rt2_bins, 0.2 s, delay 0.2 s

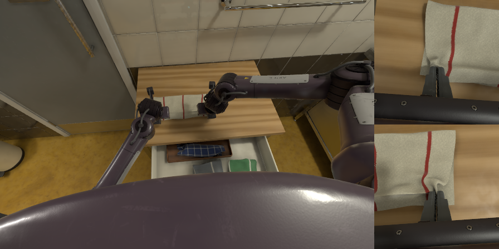R 521 -149 146, 40 0 -92, 1 -100 1, 2. L 520 85 145, 41 0 -91, 0 -100 0, 2. Base. Camera 120 -8 784, 47 -5 -88, -11 -99 0

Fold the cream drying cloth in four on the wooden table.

0 128 128 128 128 128 127 246 128 128 128 128 128 128 248 128 128 128
